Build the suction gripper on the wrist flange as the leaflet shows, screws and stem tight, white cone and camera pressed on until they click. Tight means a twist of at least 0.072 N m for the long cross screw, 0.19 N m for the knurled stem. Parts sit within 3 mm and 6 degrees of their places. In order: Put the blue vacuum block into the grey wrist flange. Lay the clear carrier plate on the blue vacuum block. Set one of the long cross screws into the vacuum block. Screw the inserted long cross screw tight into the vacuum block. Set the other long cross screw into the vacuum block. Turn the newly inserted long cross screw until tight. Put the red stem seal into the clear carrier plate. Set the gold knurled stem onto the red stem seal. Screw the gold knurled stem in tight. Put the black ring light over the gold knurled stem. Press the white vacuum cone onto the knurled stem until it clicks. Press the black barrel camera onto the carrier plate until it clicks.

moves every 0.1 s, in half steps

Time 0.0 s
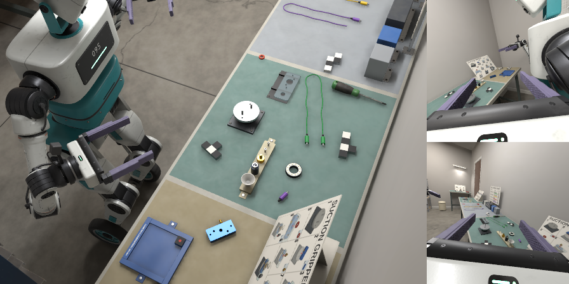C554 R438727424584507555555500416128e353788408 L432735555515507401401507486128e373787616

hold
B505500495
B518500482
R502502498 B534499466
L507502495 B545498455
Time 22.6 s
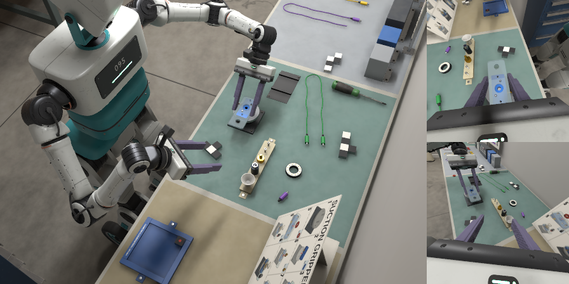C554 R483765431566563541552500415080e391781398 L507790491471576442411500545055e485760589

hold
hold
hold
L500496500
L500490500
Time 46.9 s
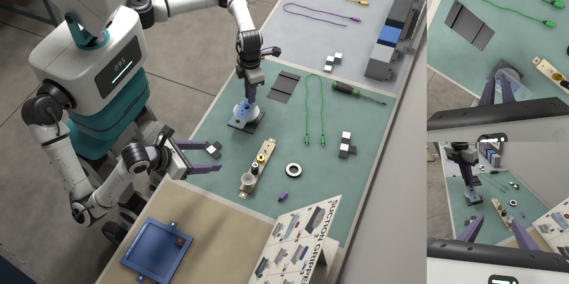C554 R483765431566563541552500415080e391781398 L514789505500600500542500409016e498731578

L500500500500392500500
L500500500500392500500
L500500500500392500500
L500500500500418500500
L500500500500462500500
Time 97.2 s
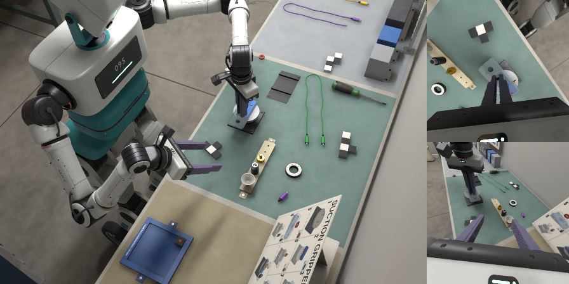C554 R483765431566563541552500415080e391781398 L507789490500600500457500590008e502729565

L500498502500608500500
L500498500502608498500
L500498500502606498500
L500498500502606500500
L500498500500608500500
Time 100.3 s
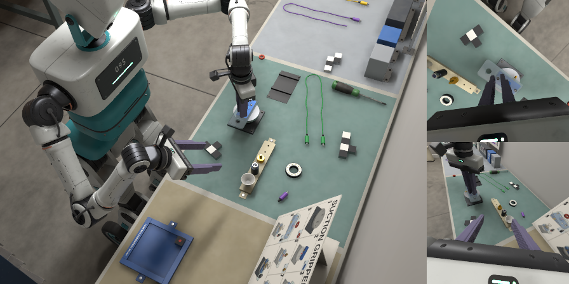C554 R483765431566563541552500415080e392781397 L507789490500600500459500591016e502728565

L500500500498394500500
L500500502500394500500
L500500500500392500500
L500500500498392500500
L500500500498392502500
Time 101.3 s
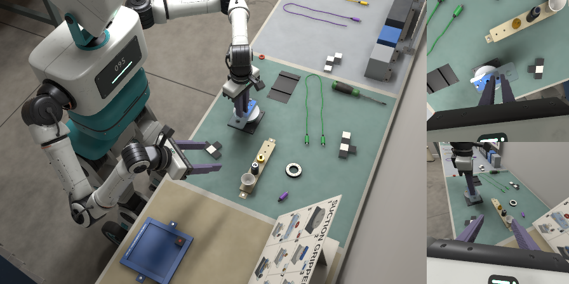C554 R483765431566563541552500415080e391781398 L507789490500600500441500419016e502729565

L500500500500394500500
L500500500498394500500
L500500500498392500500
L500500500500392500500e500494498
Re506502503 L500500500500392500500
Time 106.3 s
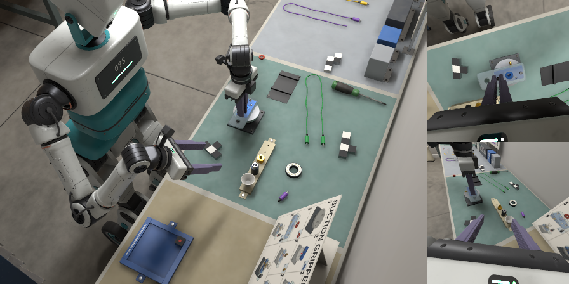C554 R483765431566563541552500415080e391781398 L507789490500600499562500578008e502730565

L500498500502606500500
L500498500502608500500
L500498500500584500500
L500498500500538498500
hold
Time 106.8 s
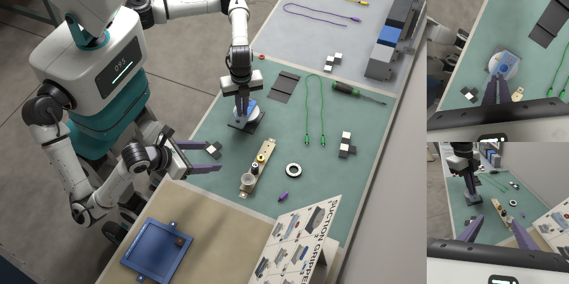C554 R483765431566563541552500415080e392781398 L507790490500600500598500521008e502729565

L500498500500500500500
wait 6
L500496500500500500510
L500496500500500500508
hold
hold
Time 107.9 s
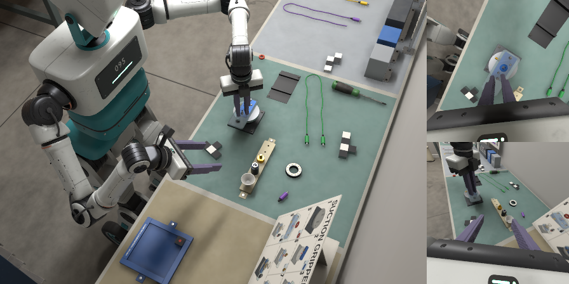C554 R483765431566563541552500415080e392781398 L507789490500600500598500521018e502729565

L500502502500476500500
L500502500500432500500
L498502500500402500500
L498500500498392500500
L500500500498392500500e500496500
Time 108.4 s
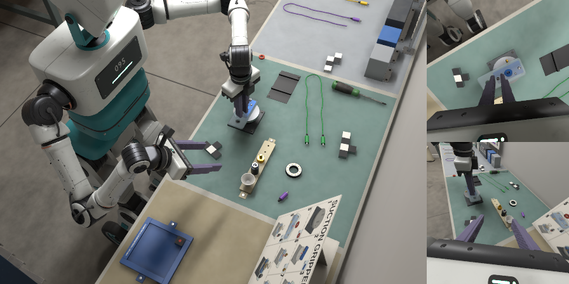C554 R483765431566563541552500415080e391781398 L507789490501600500564500577016e502729565

L500500500500392502500
L500500500500392502500
L500500500498392500500
L500500500498392500500
L500500500500394500500e500498498
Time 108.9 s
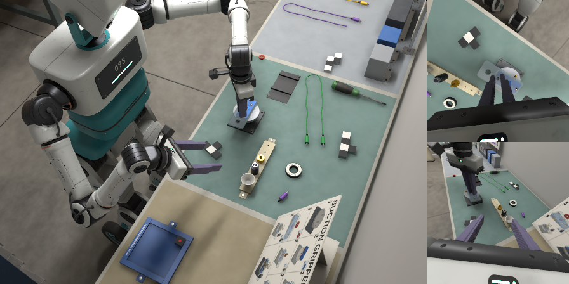C554 R483765431566563541552500415080e391781398 L507789490500600500466501594016e502729565

L500500500500394500500
L500500500498392500500
L500502500498392502500
L500500500498392502500e500496500
L500500500500392500500
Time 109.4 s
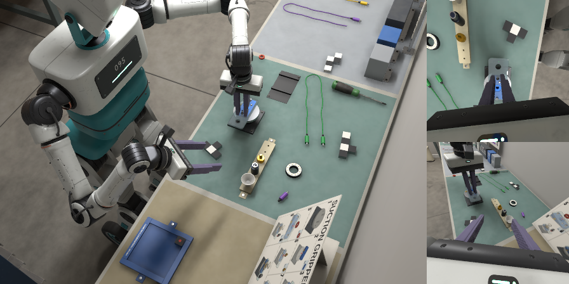C554 R483765431566563541552500415080e391781398 L507789490500600500402500518016e502729565

L500500500500392500500
L500500500500392500500
L500500500500392500500
Re500500498 L500500500498394500500e500496502
L500500500498394500500
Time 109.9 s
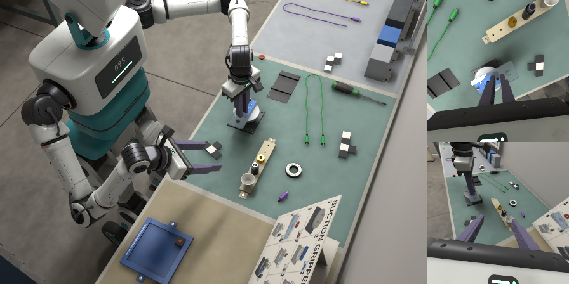C554 R483765431566563541552500415080e391781398 L507789490500600500434500425016e502729565

L500500500500392500500
L500500500500392500500
L500500500500392500500
L500500502500392500500
L500500500498392500500e500496500
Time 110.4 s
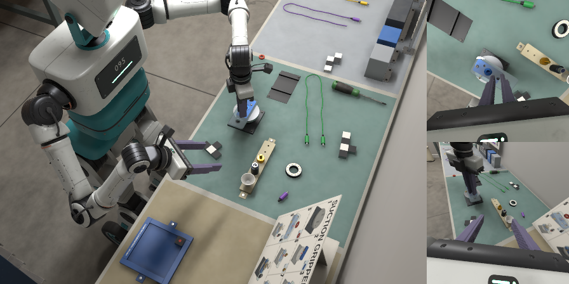C554 R483765431566563541552500415080e391781398 L507789490500600500532500405016e502730565

Re506504503 L500500500498392500500
L500500500500392502500
L500500500500392502500
L500500500500418500500
L500500500500462500500
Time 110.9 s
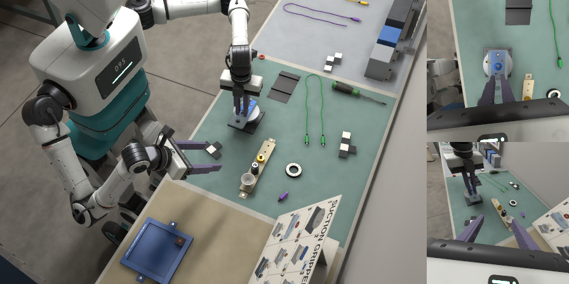C554 R483765431566563541552500415080e392781398 L507789490500600500596500473016e502730565

hold
hold
hold
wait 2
L500502500
hold
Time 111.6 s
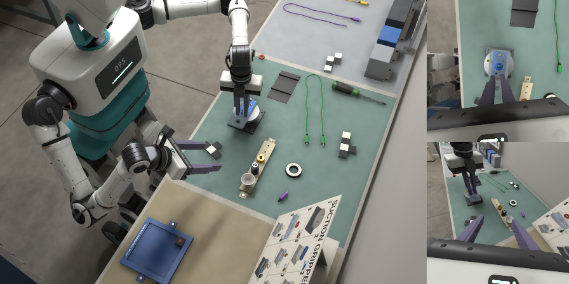C554 R483765431566563541552500415080e392781398 L507789490500600500597500476016e502730565

hold
hold
L500500500500500500484
hold
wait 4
L500500500500524498500e500494500
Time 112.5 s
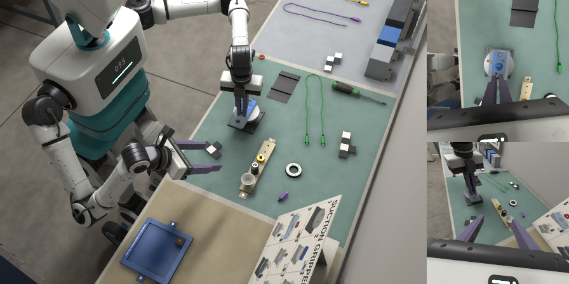C554 R483765431566563541552500415080e392781398 L507790490500600500597500476008e502730565

L500500500500568498500
L498500500500598500500
L498500500500606500500
L498500500502608500500
L498500500502608500500
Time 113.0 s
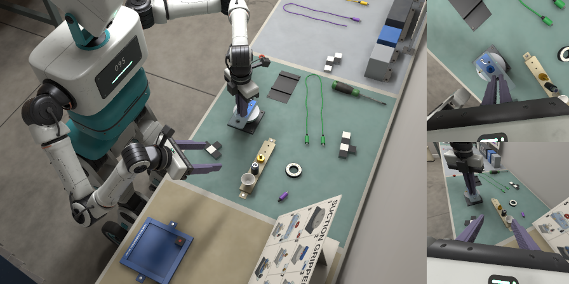C554 R483765431566563541552500415080e392781398 L507790490501600500545500411008e502729565

L498500500500608500500
L498500500500606500500e500496500
L498500500500606500500
L498500500502608500500
L498500500502608500500
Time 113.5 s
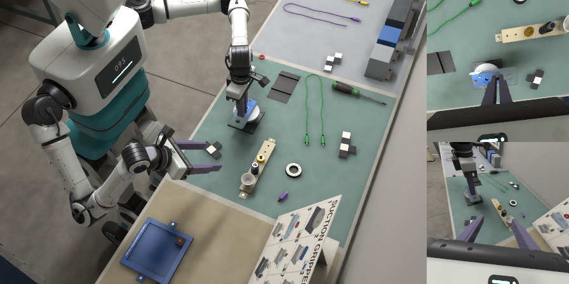C554 R483765431566563541552500415080e392781398 L507790490501600500446500416008e502729565

L498500500500608500500
L498500502500608500500
L500500502502606500500
L500500500502606500500
Re500500498 L500500500502608500500e500494500
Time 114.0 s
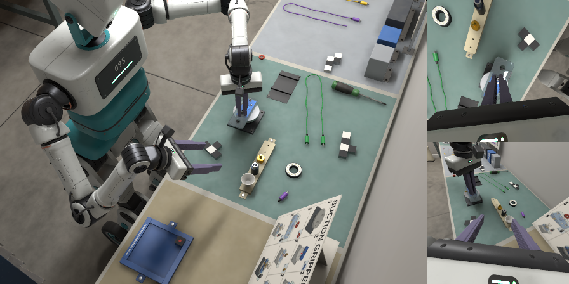C554 R483765431566563541552500415080e391781398 L507790490501600500400501504008e502730565

L500500500502608500500
L500500502502606500500
L500498502502606500500
L500498500500608500500
L500498500502608500500
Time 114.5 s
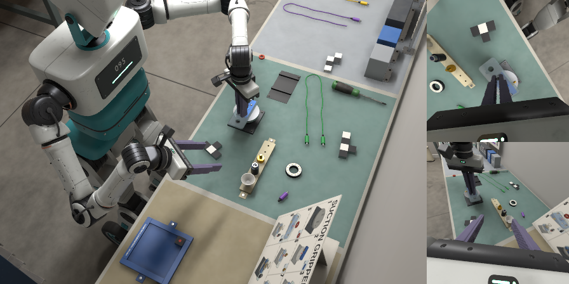C554 R483765431566563541552500415080e392781398 L507790490500600499453501588008e502729565

L500498500502606500500
L500498500500606500500
L500498500500608500500
L500498500500608498500e500494498
L500498500500606498500
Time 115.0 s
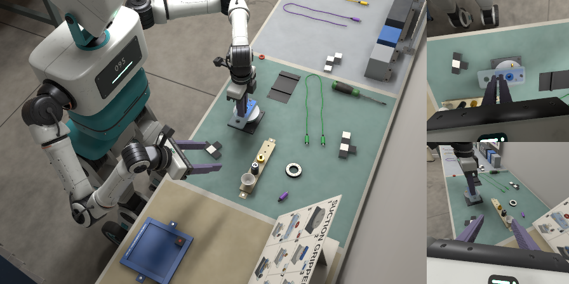C554 R483765431566563541552500415080e392781398 L507790490500600499552500586008e502729565

L500498500502606500500
L500498500502608500500
L500498500500584498500
L500498500500538498500
L500498500500508500500
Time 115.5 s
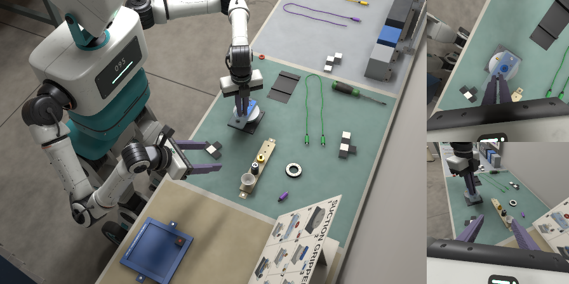C554 R483765431566563541552500415080e392781398 L507790490500600500597500523008e502729565

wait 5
L500496500
hold
hold
L500496500500500500510
L500496500500500500508
hold
hold
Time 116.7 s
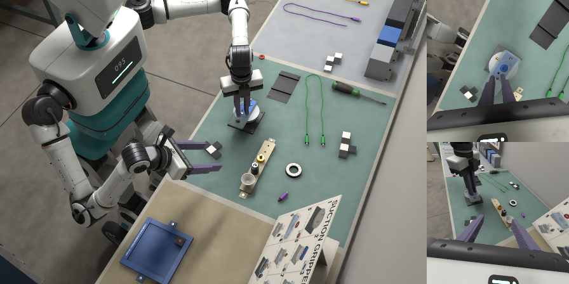C554 R483765431566563541552500415080e392781398 L507789490500600500597500523018e502729565

hold
hold
L498502502500476500500
L498502500500432500500
L500500500500402500500e500496498
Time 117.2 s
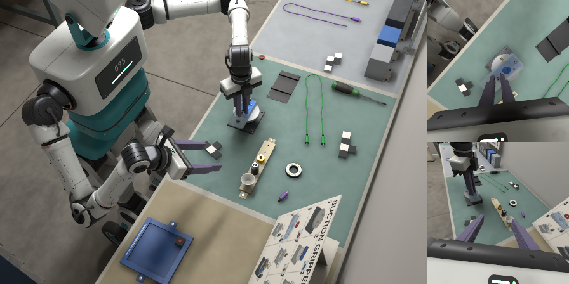C554 R483765431566563541552500415080e392781398 L507789490500600500583500555016e502729565

L500500500500394500500
L500500500498392500500
L500502500498392500500
L500500500500392502500
Re500500498 L500500500500394502500e500494500
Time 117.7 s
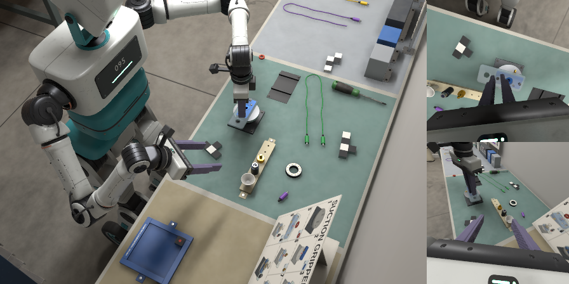C554 R483765431566563541552500415080e391781398 L507789490500600500495500600016e502729565

L500500500498394500500
L500500500498392500500
L500500500500392500500
L500500500500392500500
L500500500498392500500
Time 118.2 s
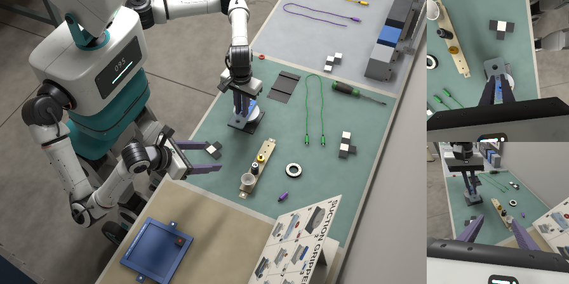C554 R483765431566563541552500415080e391781398 L507789490501600500411500546016e502729565

L500500500498394500500
L500500500500394502500e502492502
L500500500500392502500
L500500500500392500500
L500500500498394500500
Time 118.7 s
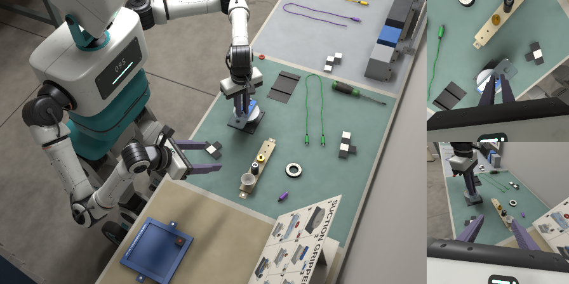C554 R483765431566563541552500415080e392781398 L507789490500600500415500447016e502728565

L500500500498394500500
L500500500500392500500
L500500500500392500500
L500500500500392500500
L500500502500392500500
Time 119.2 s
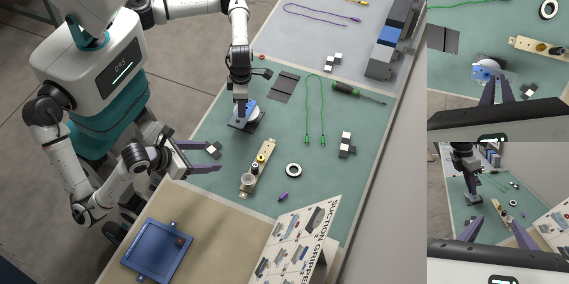C554 R483765431566563541552500415080e392781398 L507789490500600500503500400016e502729565

L500500500500394500500
L500500500500394500500
L500500500498392500500e500494502
L500500500498392500500
L500500500500394500500
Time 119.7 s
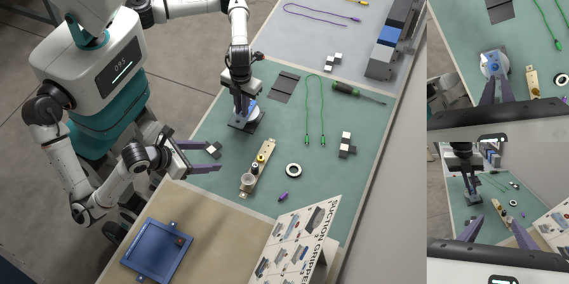C554 R483765431566563541552500415080e392781398 L507789490501600500588499452016e502729565

L500502500500418502500
L500500500500462500500
L500500500500490500500
hold
L500500500
hold
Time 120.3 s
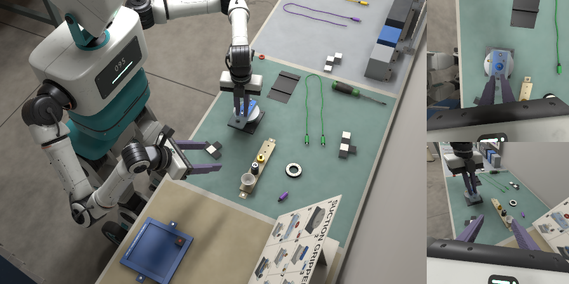C554 R483765431566563541552500415080e391781398 L507789490500600500597500478016e502729565

hold
hold
L500502500
hold
hold
hold
L500500500500500500484
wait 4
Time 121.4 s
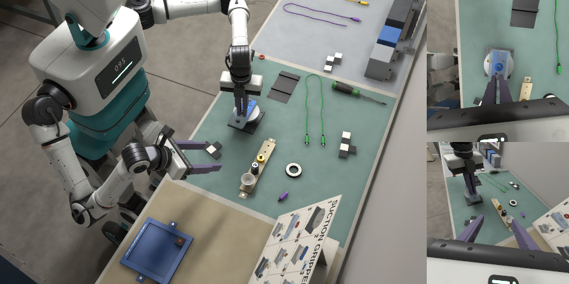C554 R483765431566563541552500415080e391781398 L507790490500600500597500477008e502729565

hold
L500500500500524500500
L500500500500570500500
L500500502500598500500
L500500502500606500500
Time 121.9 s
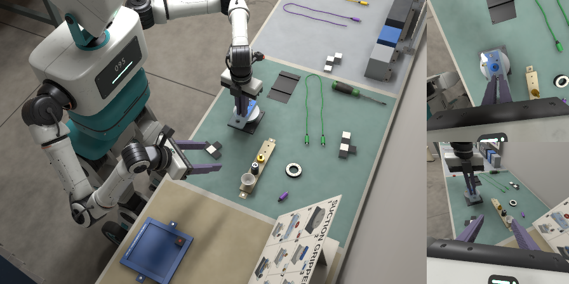C554 R483765431566563541552500415080e391781398 L507790490500600500578500437008e502729565

L500500502502606500500
L498500502502606498500e500494498
L498500502500608498500
L498500502500608500500
L500500502502608500500
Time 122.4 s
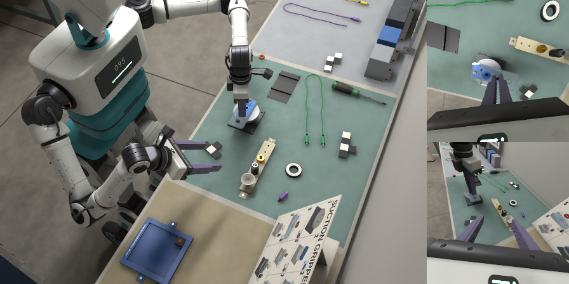C554 R483765431566563541552500415080e391781398 L507790490501600500485500401008e502729565

L500500502502608500500
L500500502502606500500
L500500502502606500500
L500500502502608500500
L500500502502608500500
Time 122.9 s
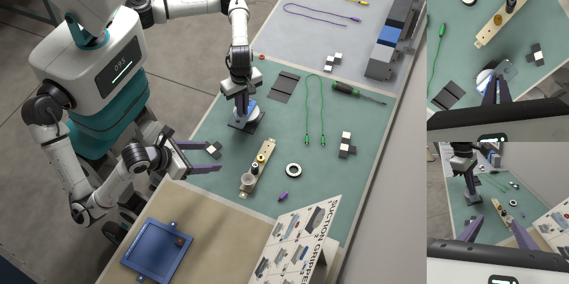C554 R483765431566563541552500415080e391781398 L507790490500600500407500463008e502730565

L500500502500606500500e500494500
L500500502500606500500
L500500502502608498500
L500500502502608498500
L500500502502608500500
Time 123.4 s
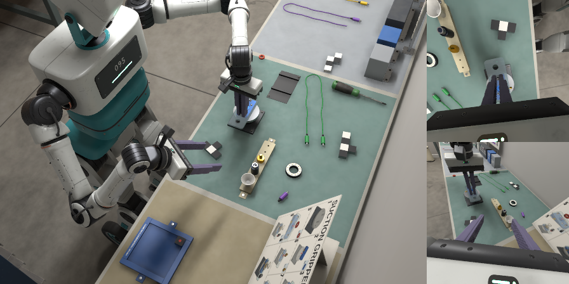C554 R483765431566563541552500415080e391781398 L507790490500600500421501561008e502729565

L500500502502608500500
L500500502502606500500
L500500502502606500500
L500500502500608500500
L500500502500608498500
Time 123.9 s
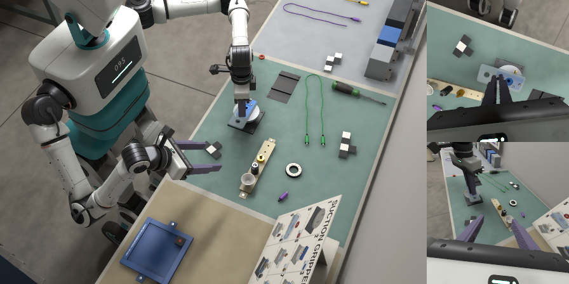C554 R483765431566563541552500415080e391781398 L507790490500600499512501599008e502730565

Re500500498 L500500502502608498500e500492500
Re506504501 L500500502502608500500
L500500502502606500500
L500500502502606500500
L500500500500582498500
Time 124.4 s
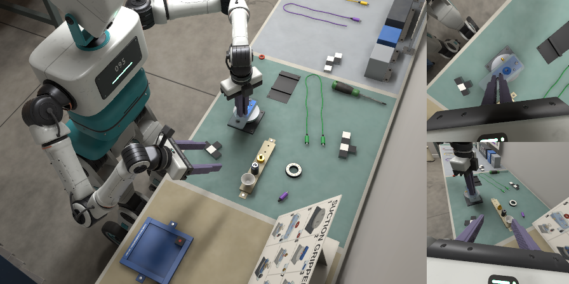C554 R483765431566563541552500415080e392781398 L507790490500600500592500540008e502729565

L500500500500538498500
L500500502500510500500
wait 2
L500500500500500500510
L500500500500500500508
hold
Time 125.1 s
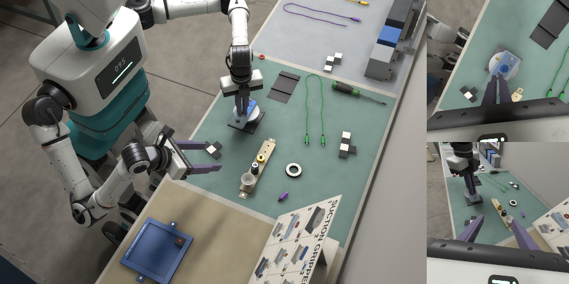C554 R483765431566563541552500415080e392781398 L507790490500600499597500523008e502729565

hold
hold
hold
L500500500500474500500
L500500500500430500500
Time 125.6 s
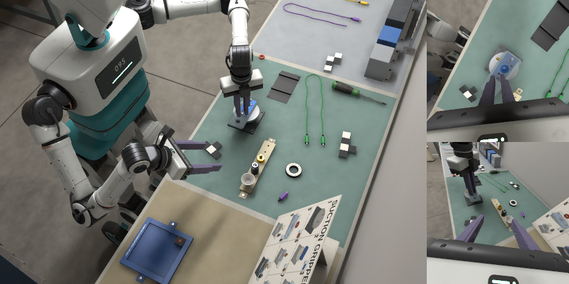C554 R483765431566563541552500415080e392781398 L507790490500600499595500532016e502729565

L500500500500402500500
L500500500500394500500e500496498
L500500500500392500500
L500500500500392500500
L500500500498394500500
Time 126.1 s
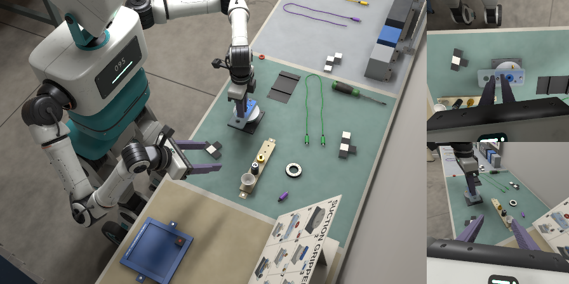C554 R483765431566563541552500415080e392781398 L507790490501600500525500597016e502729565

L500500500498394500500
Re502500500 L500500500500392502500e500494500
L500500500500392502500
L500500500498392500500
L500500500498394500500
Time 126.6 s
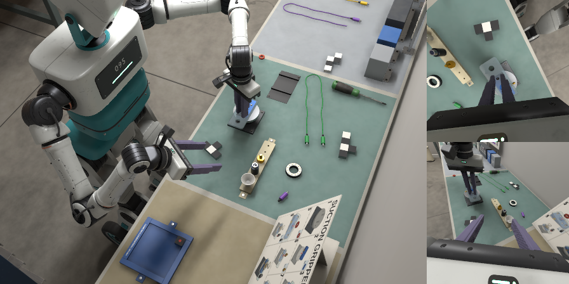C554 R483765431566563541552500415080e392781398 L507790490500600500429500570016e502729565

L500500500498394500500
L500500500500392500500
L500500500500392500500
L500500500498392500500e500496500
L500500500498394500500
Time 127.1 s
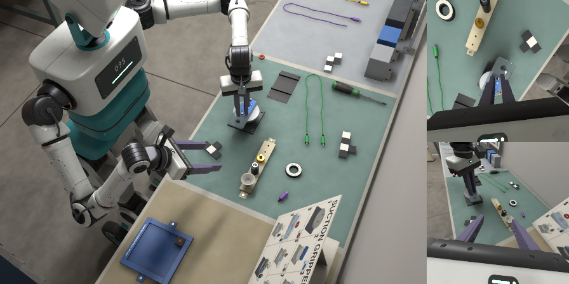C554 R483765431566563541552500415080e392781398 L507790490501600500403501475016e502729565

L500500500500394502500
L500500500500392502500
L500500500500392500500
L500500500500392498500
L500500500498394500500e500496500
